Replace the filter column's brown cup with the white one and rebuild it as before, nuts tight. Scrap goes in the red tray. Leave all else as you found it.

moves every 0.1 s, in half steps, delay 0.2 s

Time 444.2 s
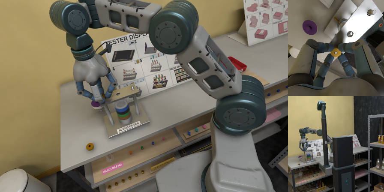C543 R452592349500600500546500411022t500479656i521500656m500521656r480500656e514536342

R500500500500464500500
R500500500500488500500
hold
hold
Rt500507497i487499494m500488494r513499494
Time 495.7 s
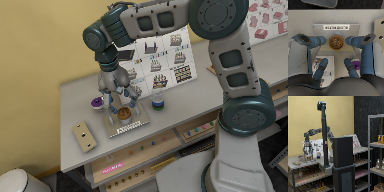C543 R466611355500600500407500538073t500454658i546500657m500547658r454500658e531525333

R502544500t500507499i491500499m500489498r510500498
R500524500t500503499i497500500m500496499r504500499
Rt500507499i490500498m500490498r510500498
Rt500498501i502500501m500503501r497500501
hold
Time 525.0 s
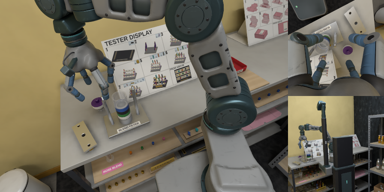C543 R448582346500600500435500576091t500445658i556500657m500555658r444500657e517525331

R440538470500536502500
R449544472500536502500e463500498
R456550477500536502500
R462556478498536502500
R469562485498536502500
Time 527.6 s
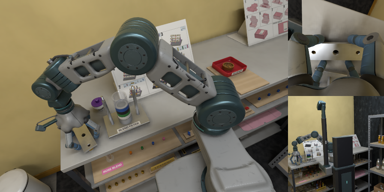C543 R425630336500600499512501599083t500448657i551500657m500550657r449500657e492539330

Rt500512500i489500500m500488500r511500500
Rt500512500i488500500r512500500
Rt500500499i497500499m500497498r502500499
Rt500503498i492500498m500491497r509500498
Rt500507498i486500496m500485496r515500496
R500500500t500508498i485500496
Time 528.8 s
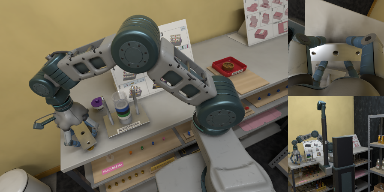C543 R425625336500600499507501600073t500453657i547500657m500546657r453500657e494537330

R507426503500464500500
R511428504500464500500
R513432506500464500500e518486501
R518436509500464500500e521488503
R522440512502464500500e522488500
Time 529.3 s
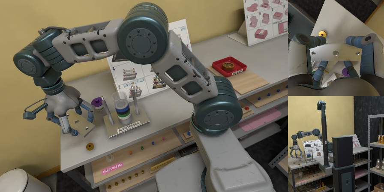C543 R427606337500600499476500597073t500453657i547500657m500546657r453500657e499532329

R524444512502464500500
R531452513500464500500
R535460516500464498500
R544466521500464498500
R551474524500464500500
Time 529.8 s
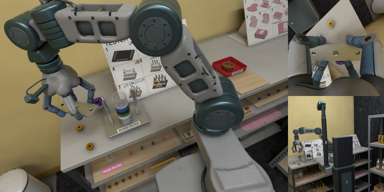C543 R434591340499600500445500584073t500453657i547500657m500546657r453500657e507528330

R562486528500464500500
R570496533500464500500
R573500536500464500500
R575502536500466498500
R570504533500468498500
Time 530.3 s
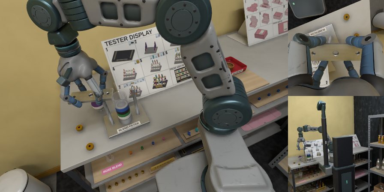C543 R449586347499600500421499561073t500453657i547500657m500546657r453500657e522524332

R562504530500470500500
R544502523500478500500
R529502513500488498500
R511502504500494498500
R504502501
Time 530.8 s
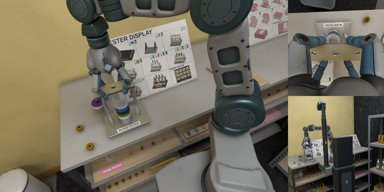C543 R465586355499600500408499539073t500453657i547500657m500546657r453500657e534521332

hold
hold
hold
R498506500
R500510500502502500500
R500514500
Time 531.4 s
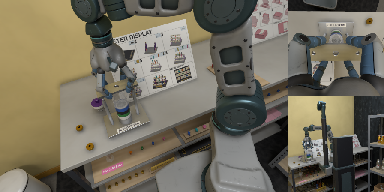C543 R466587355500600499407500537073t500453657i547500657m500546657r453500657e534521332

R500512500
R500512500
R500512500
R500512500
R500512500
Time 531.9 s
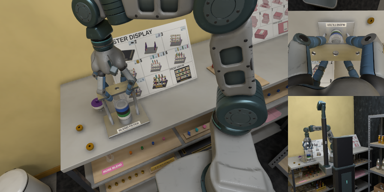C543 R466590355500600500407500538073t500453657i547500657m500546657r453500657e534522332

R500514500t500507499i486501497r514501497
R502512500
R502512500
R500512500
R500512500
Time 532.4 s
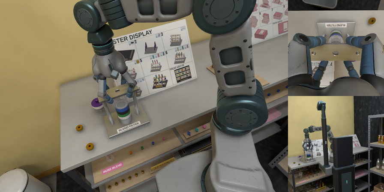C543 R466592355500600500407500538073t500453657i547500657m500546657r453500657e534522332

R502512500i486501497r514501497
R502510500i486501497r514501497
R500500500i486501497r514501497
Ri486501497r514501497
Ri486501497r514501497
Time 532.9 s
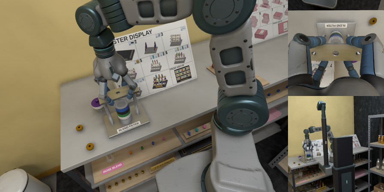C543 R466594355500600500407500538073t500453657i547500657m500546657r453500657e534522332

Ri486501497r514501497
Ri486501497r514501497
Ri486501497r514501497
Ri486501497r514501497
R500502500i486501497r514501497
R500504498i486502497r514502497
R500506498i486502497r514502497
R502506498i486502497r514502497
R502504500i486502497r514502497
R504502501i486502497r514502497
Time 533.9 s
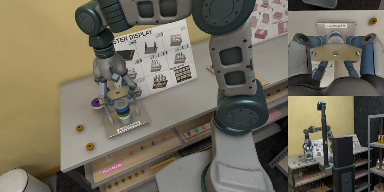C543 R466594355500600500407500538073t500453657i547500657m500546657r453500657e534522332

R502504502i486502497r514502497
R503504504i486502497r514502497
R501504504i486502497r514502497
R498504502i486502497r514502497
R500502502i486502497r514502497
R502500500i486502497r514502497
Ri486502497r514502497
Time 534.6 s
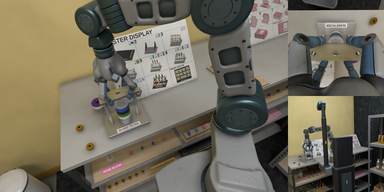C543 R466595355500600500407500538074t500453657i547500657m500546657r454500657e533522332

Ri486502497r514502497
Ri486502497r514502497
Ri486502497r514502497
Ri486502497r514502497
R500502500i486502497r514502497
R500504498498502500500i486502497r514502497
R500506498i486502497r514502497
R502506500i486502497r514502497
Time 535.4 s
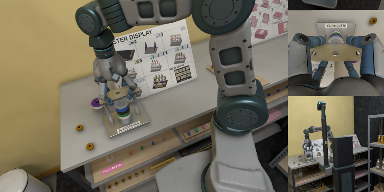C543 R466595355500600500408500538074t500453657i547500657m500546657r454500657e534522332

R504504499i486502497r514502497
R504504499i486502497r514502497
R504504501i486502497r514502497
R503506504500500500500i486502497r514502497
R500506502i486502497r514502497
Ri486502497r514502497
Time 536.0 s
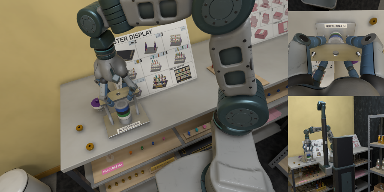C543 R466596355500600500408500538073t500453657i547500657m500546657r454500657e534522332

Ri486502497r514502497
R502504500i486502497r514502497
Ri486502497r514502497
Ri486502497r514502497
Ri486502497r514502497
Ri486502497r514502497
R500502500t500505500i489502498m500489498r511502498
Rt500502499i496501499m500496499r504501499
Rt500499500i501500500m500501500r499500500
Rt500497500i503500500m500503500r497500500
Rt500495500i505500500m500505500r495500500
Rt500491500i509500500m500510500r491500500
hold
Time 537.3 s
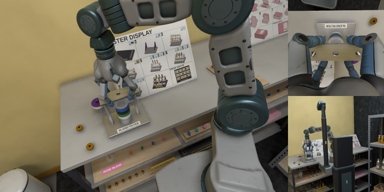C543 R466596355500600500408500538080t500450657i550500657m500549657r450500657e534522332

Rt500496500i504500500m500505500r495500500
R500500500m500501500r499500500
R500492500
R502480500t500506500i494500500m500494500r506500500
R502466500t500512500i488500500m500488500r512500500
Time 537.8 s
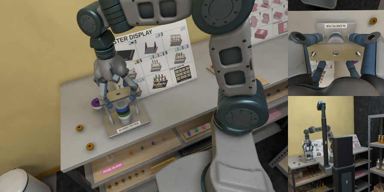C543 R466595355500600499408500538094t500443657i557500657m500557657r443500657e534522332

R498456500502498500500t500512500i488500500m500488500r512500500
R487462498502490500500t500511500i488500500m500488500r512500500
R473474495500482500500t500511500i488500500m500488500r512500500
R454484492500472498500t500511500i488500500m500488500r511500500
R435490489500466498500t500501500i497500500m500497500r502500500
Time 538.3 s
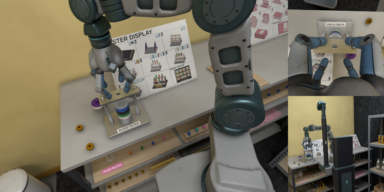C543 R463585355500600500405500532061t500460657i541500657m500541657r460500657e532521332

R423494487500464500500t500504499i492500498m500492498r508500498
R418500486500464500500t500501500i499500500m500498500r501500500e423526511
R416504486500464500500t500505499i493500498m500493498r507500498e420526506
R416508486500464502500t500502501i499500501m500499501r501500501e419516500
R420514485500462502500t500501500i497500500m500497500r503500500e426514492
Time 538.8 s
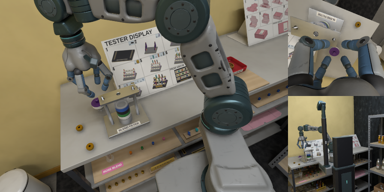C543 R444583352501600500400501500046t500467657i532500656m500532657r467500656e513527334

R429522486500462502500t500501501i501500501m500501501r499500501e434518491
R439532490500464502500t500503499i496500499m500496499r504500499e442526496
R448540491500464500500t500499500i501500500m500501500r499500500e451532500
R456548493500464500500t500499501i502500501m500502501r499500501e460532501
R462554494500464502500t500499501e469522497
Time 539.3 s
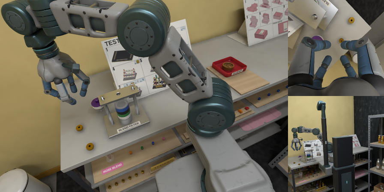C543 R426590348501600500406501466040t500469657i529500656m500529657r470500656e495533333

R471562495500464502500e477516496
R475566496500464502500
R481572495500462502500
R487576496500464502500
R491576497500466500500
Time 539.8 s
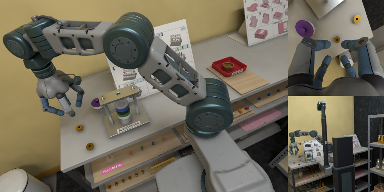C543 R417606347500600500423500436044t500468658i532500658m500532658r468500658e488539333

R494568499500470500500
R498552500500478500500
R502532500500488502500
R502516500
R500506500500498500500
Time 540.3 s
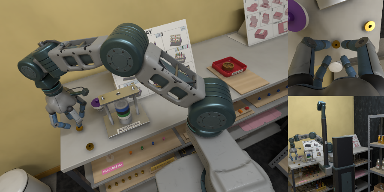C543 R416621347500600500440500420044t500468658i532500658m500532658r468500658e486543334

hold
hold
R500512498
R502524498
R502540498
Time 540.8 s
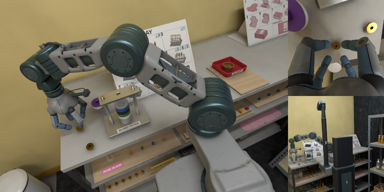C543 R416623347500600500441500420044t500468658i532500658m500532658r468500658e485544334

R500546498t500501500i499500500m500498500r501500500
R500540500t500504499i494500498m500494498r506500498
R500528500t500501500i499500500m500499500r501500500
R500516502t500503499i495500499m500495499r505500499
R500506500t500500501i501500501m500501501r499500501
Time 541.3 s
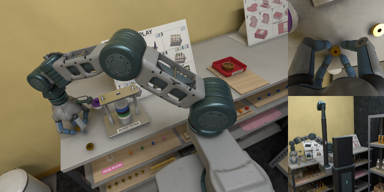C543 R416632346501600500441500420038t500471657i529500657m500528657r471500657e484547334

hold
Rt500505501i496500501m500495501r504500501
Rt500505500i496500500m500496500r504500500
R500504500500500502500t500505498i493500498m500493498r507500498
Rt500508496i488500495m500488495r512500495
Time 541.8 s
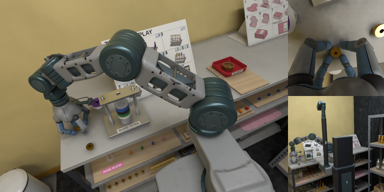C543 R416632346500600500441500420031t500475658i526500658m500525658r474500658e484547334

R502500500t500508497i487500495m500487495r513500495
R500492500i490500496r510500496
R500482500m500491496
R500474500500494500500
R502468500500486498500
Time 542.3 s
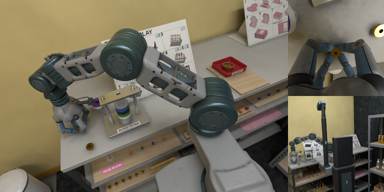C543 R416631346499600500441500420022t500479656i521500656m500520656r479500656e485546334

R504458501500478500500
R508448501500470500500
R514444502500466500500e520484501
R518444501500464500500
R523444502500464500500
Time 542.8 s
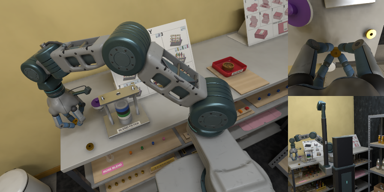C543 R418618346500600500459500409022t500479656i521500656m500520656r479500656e488542334

R527446502500464500500
R531450503500464498500
R535450504500464498500
R539452503500464500500
R543454505500464500500
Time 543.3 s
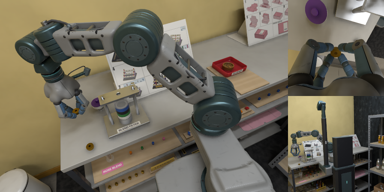C543 R425604347500600500492500400022t500479656i521500656m500520656r479500656e496535334

R547456504500464500500
R549458504500464498500
R551460503500464498500
R549462504500464500500
R549468504500464500500
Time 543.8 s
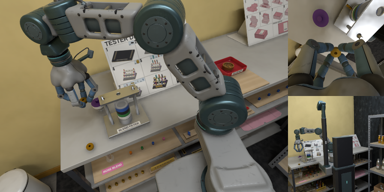C543 R438591348500600500525500403022t500479656i521500656m500520656r479500656e508529333

R547472504500466498500
R543478505500466498500
R537486504500464500500
R531496503500466500500
R525506502500472500500
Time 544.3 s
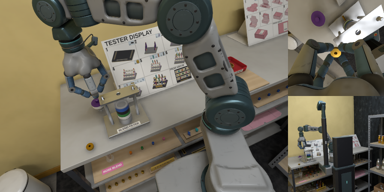C543 R449584349500600500555500417022t500479656i521500656m500520656r479500656e520525333

R513514502500480498500
R506514501500488498500
R502510500500494500500
hold
hold
